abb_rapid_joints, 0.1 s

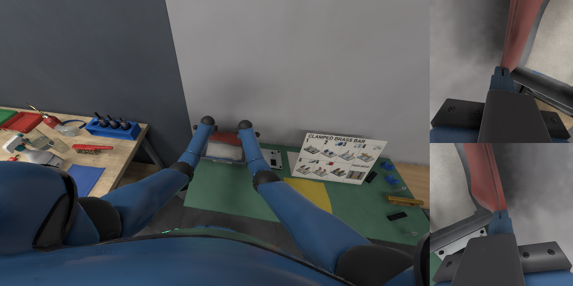R joints -15 37 53 -9 -61 -72, 736 -69 977, 50 0 -87, 87 -1 50, 2. L joints -9 34 58 -5 -62 -80, 737 128 977, 50 0 -87, -87 0 -50, 2. Torso joints 815. Base. Head 9 54. Camera 104 11 1731, 57 9 -81, 15 -99 0
T_ROB_R: MoveAbsJ [-15.1,36.5,53.2,-8.5,-60.8,-72.3], vmax, fine, tool0;
T_ROB_R: g_MoveTo 2.1;
T_ROB_L: MoveAbsJ [-9.1,33.9,57.8,-5.1,-62.1,-80.0], vmax, fine, tool0;
T_ROB_L: g_MoveTo 2.2;
Set_torso [815.2];
Set_base [0.0,0.0,0.0];
Set_head [8.6,54.4];

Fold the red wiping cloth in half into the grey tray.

T_ROB_R: MoveAbsJ [-15.4,34.2,56.0,-8.7,-61.3,-72.0], vmax, fine, tool0;
T_ROB_R: g_MoveTo 0.0;
T_ROB_L: MoveAbsJ [-9.4,31.5,60.7,-5.3,-62.5,-79.7], vmax, fine, tool0;
T_ROB_L: g_MoveTo 0.0;
Set_base [0.0,0.1,0.0];
